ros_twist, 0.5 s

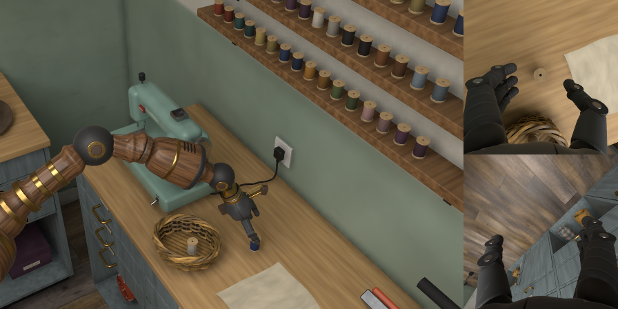R 699 -236 844, 0 0 -100, 0 100 0, 126, tips 0 -75 145, 23 74 147, 0 74 147, -23 74 147. L 694 601 977, 41 15 -90, 35 -94 0, 78, tips 0 49 145, 23 -47 146, 0 -47 147, -23 -47 146. Camera 766 -541 2202, -10 76 -64, 98 17 5

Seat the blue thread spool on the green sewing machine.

right_twist: {linear: {x: -0.002, y: -0.002, z: 0.000}, angular: {x: 0.00, y: 0.00, z: 0.00}}
right_gripper: {position: 0.126}
right_thumb: {thumb_x: 0.000, thumb_y: 0.000, thumb_z: 0.000}
right_index: {index_x: 0.000, index_y: 0.000, index_z: 0.000}
right_middle: {middle_x: 0.000, middle_y: 0.000, middle_z: 0.000}
right_ring: {ring_x: 0.000, ring_y: 0.000, ring_z: 0.000}
left_twist: {linear: {x: 0.017, y: 0.006, z: -0.095}, angular: {x: 0.00, y: 0.00, z: -0.02}}
left_gripper: {position: 0.037}
left_thumb: {thumb_x: 0.000, thumb_y: -0.034, thumb_z: -0.002}
left_index: {index_x: 0.000, index_y: 0.039, index_z: 0.000}
left_middle: {middle_x: 0.000, middle_y: 0.038, middle_z: 0.000}
left_ring: {ring_x: 0.000, ring_y: 0.039, ring_z: 0.000}
